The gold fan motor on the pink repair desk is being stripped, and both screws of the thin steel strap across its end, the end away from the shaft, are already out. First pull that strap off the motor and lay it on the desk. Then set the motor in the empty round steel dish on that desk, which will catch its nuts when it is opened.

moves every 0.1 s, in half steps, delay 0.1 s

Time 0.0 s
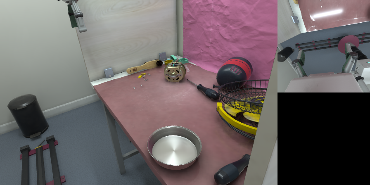C529 R437534436500600500547500412126e408423324

hold
R500506500
R500520500e500518500
R500538500e500536500
R500554500e500550500
R500558500e501554503
R500554500e500554500
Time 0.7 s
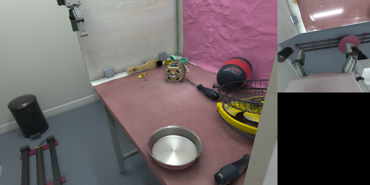C529 R437541436500600500547500412126e408429325

R500540500e500548496
hold
hold
hold
hold
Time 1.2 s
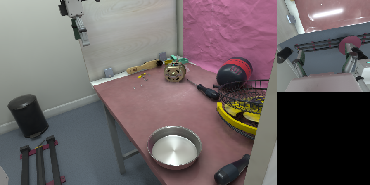C529 R437547436500600500547500412126e408435324

R512508499504502500496
R525514500511506501488
R547526500521512502500
R567536502530518503486
R583544502538522502500
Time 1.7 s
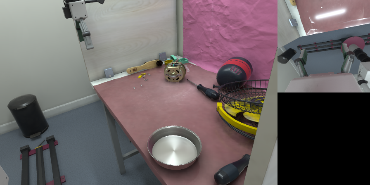C529 R443550436499600509542509410108e410435322

R592548502542524502486
R597550502545524501500
R598550503545524501487
R599550501545526501500
R599548501544526503487
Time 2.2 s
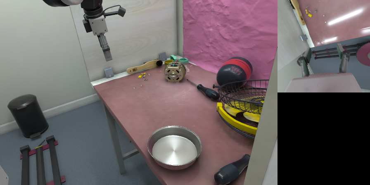C529 R462560437502592538526536411085e417435320

R598548500544526503500
R598548500545524501487
R598548500545524501500
R599548501545526501487
R600548499544526503500
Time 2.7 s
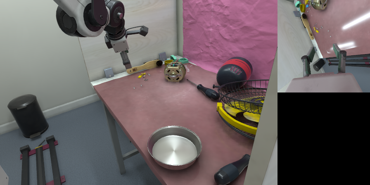C529 R482570437509576564511563423059e428440325

R600548499544526503487
R600550499544526503500
R600550499544526503487
R600550499544524503500
R598548498544524503488
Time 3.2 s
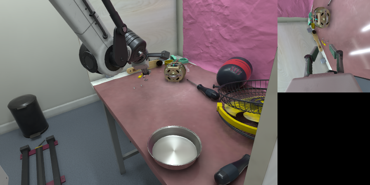C529 R502580437521554582497584445036e444453334

R597546497542524502500
R590544496540524501494
R576536498533520502500
R556528498524516502500
R533516497
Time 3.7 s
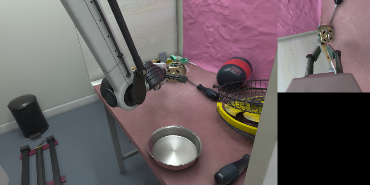C529 R519588437533532589490595470024e459470341

hold
R507504499503502499500
hold
hold
hold
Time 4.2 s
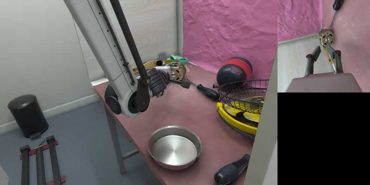C529 R521589436535529589489596473024e460472341

R501510514
R507522529
R512538550500498500500
R516550563
R518554569
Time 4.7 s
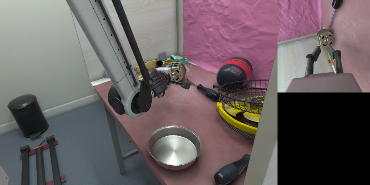C529 R523594443534529589489596473024e462478345

R518554569
R516544559
R514534546
R509520530
hold
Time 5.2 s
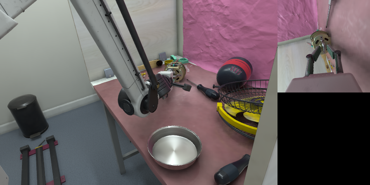C529 R526603454534529589490596473024e463488351

hold
hold
hold
R500500500500498500476
hold
hold
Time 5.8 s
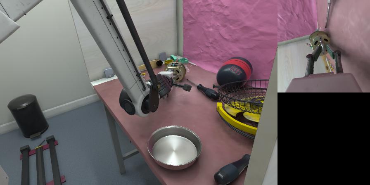C529 R526603455533529590490596473012e463489352

R500500500500500500500
hold
hold
R498498495
R495494484
R491486475
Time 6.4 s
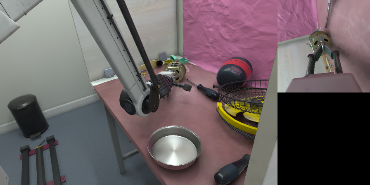C529 R526603454533529590490596473010e463488351

R489478469
R491476475
R493484483
hold
hold
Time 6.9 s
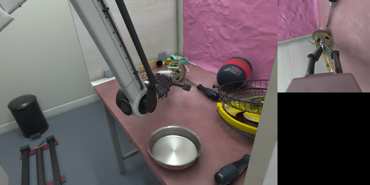C529 R524599449533529590490596472010e462484349

hold
hold
R500500500495500502500
R499500497488500505500
R497500496477500508500
R497502494469500511500
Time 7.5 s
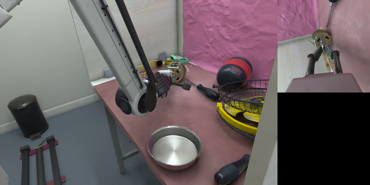C529 R524599449533533588488594469010e461482348

R496504491461500513500
R498504487457500516500
R498504487455502517500
R497502485453502516500
R497502485453502516500
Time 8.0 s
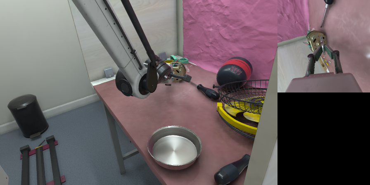C529 R523600447528558576480581445010e456472345

R497502485452500517500
R496502486452500517500
R494500486454500518500
R494500486455500517500
R496500486455500517500
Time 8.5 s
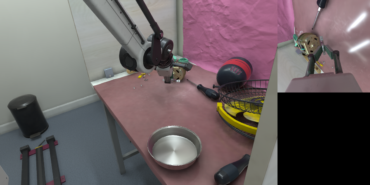C529 R522600445519582553471557423010e453468344

R496500486453500516500
R496500486453500516500
R494500486455500517500
R494500486456500515500
R494500486457500516500
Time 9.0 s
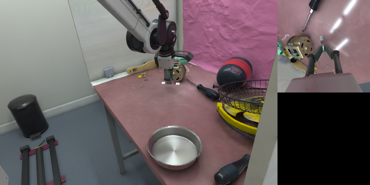C529 R521601442509597525466526410010e453472348

R495500488458500514500
R495500488460502515500
R497502489463500514500
R497502489464500512500
R496504491467500512500
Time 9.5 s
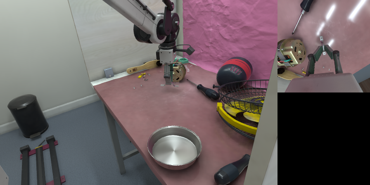C529 R520601439499600497465497406010e455482354

R496506491469500511500
R496510491472500510500
R498516492477500508500
R498524495483500507500
R499532497
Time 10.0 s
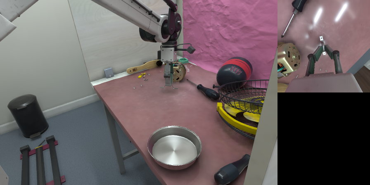C529 R520603437492597478466476409010e457493359

R501536498495500502500
R500526500
R500516500
hold
R500506500
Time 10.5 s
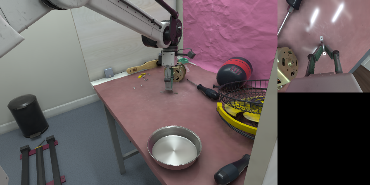C529 R520607437490596475466473410010e458497360

hold
hold
R500506500500500500517
hold
hold
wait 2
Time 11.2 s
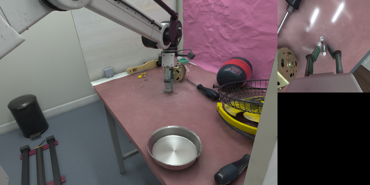C529 R520608437490596475466473410028e458497361

hold
R500490500500500500505
R501474503
R504450509506500497519
R507422517517500493500
R512400529528500490529
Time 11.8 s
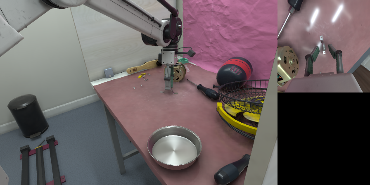C529 R520603438491597476466474409045e456492359

R514384542536500488500
R522394564536500488532
R531416589529500488500
R541446610520500493519
R545470619
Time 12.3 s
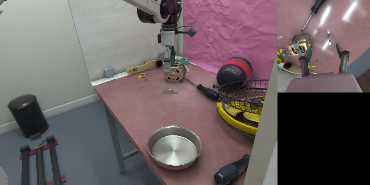C529 R524583450499600497465496406088e454484356

R541484610505500498512
R531494589
R518498560
R510500532
hold
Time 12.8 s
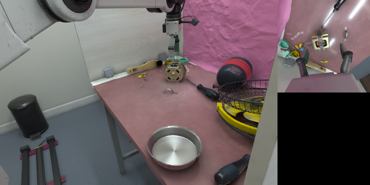C529 R531580468499600499465499406104e458509364

hold
hold
hold
R500512500
R500526500500500500495
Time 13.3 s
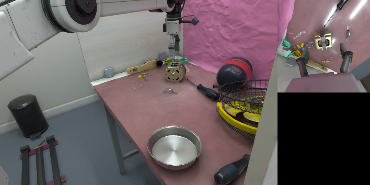C529 R532580469500600500465500406104e458510365

R499546502
R499562502500500500490
R497568501
R498566499500500500496
R500556500
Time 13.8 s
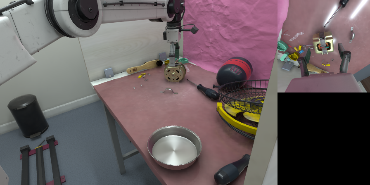C529 R531592469500600500465500406090e458513365

R500544500
R500528500
hold
R500506500
hold
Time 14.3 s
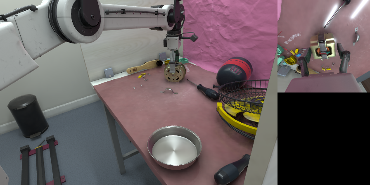C529 R531597469500600500465500406090e459516366

hold
hold
R500498500500500500470
R500494500
hold
R500494500
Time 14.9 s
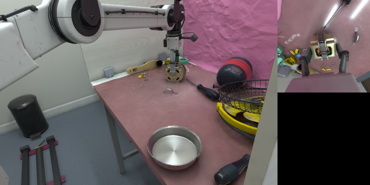C529 R531597469500600500465500406073e459516366

R500480500
R500458500
R498422495
R496394486
R493396462
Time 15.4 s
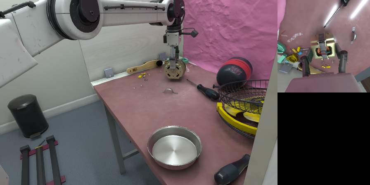C529 R531588469500600500465500406073e458511365

R489414435
R487438407
R481462383
R477478365
R476488353
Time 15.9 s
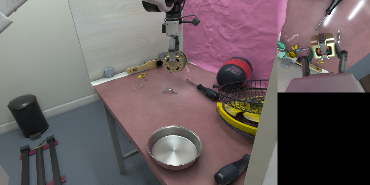C529 R529578451500600500465501406073e454481353

R474492350
R475494348
R475494348
R477496349
R476496351
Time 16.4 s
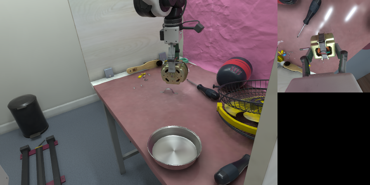C529 R523578421500600500465501406073e450459337

R476496351
R476494351
R476494351
R476496351
R476496351
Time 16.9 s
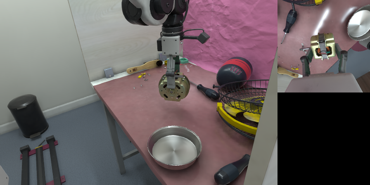C529 R518578391500600500465500406073e445446322

R477496352
R477496352
R477496352
R477496356
R479494373
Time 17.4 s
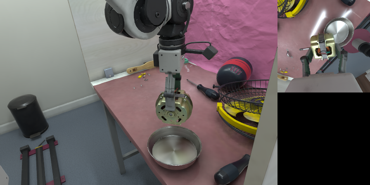C529 R513579361500600500465500406073e439437308

R484494398
R489494431
R496494461
hold
hold
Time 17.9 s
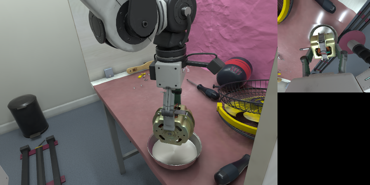C529 R511579348500600500465500406073e437434301

R501494498
hold
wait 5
R500506500
R498520499
R498538499
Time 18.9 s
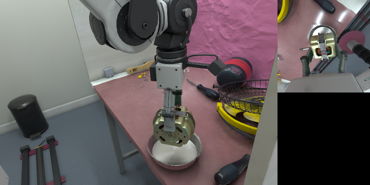C529 R511581347500600500465500406073e438435302

R497550501
R497554501
R497550501
R498538499
R498528499
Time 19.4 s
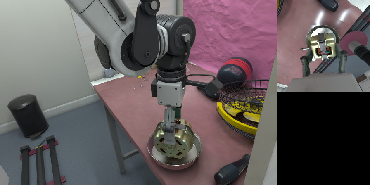C529 R511592347500600500465500406073e445440307

R500516500
hold
hold
hold
R500500500500500500518
hold
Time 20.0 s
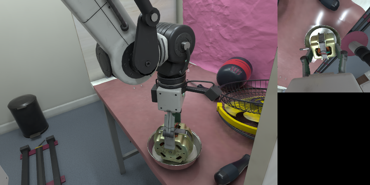C529 R511594347500600500465500406074e447441308

hold
hold
R500498500
R500482500
R500460500500500500504
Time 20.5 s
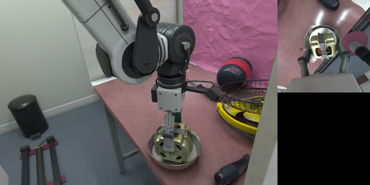C529 R511593347500600500465500406092e446441307

R500426500
R498398499500500500507
R500378500
R498372499
R500390500
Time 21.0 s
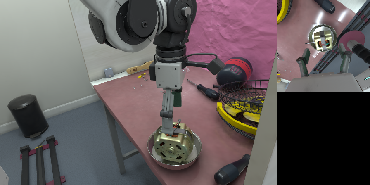C529 R511573347500600500465500406099e433433299

R500416500
R500448500
hold
hold
hold
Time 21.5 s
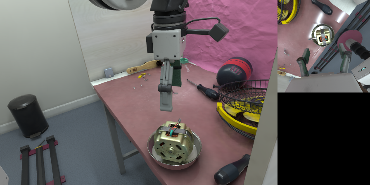C529 R511562347500600500465500406099e426429295

hold
hold
hold
hold
hold
